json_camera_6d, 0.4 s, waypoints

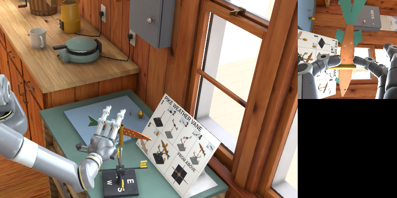R -132 121 1523, 36 -56 74, 0 -80 -60, 26, tips 0 -27 158, 30 95 176, 0 23 161, -30 95 177. Base. Camera 1979, 7 -84 -54
{"arm": {"position": [-0.132, 0.121, 1.523], "rotation": [-0.932, -0.222, 0.286, 0.005, -0.798, -0.603], "gripper": 0.026, "thumb": [0.000, -0.027, 0.158], "index": [0.030, 0.095, 0.176], "middle": [0.000, 0.023, 0.161], "ring": [-0.030, 0.095, 0.177]}, "base": [0.000, 0.000, 0.000]}

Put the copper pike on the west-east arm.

{"arm": {"position": [-0.135, 0.181, 1.561], "rotation": [-0.932, -0.222, 0.286, 0.008, -0.803, -0.596], "gripper": 0.011, "thumb": [0.000, -0.011, 0.150], "index": [0.030, 0.095, 0.176], "middle": [0.000, -0.004, 0.144], "ring": [-0.030, 0.095, 0.177]}, "base": [0.000, 0.000, 0.000]}
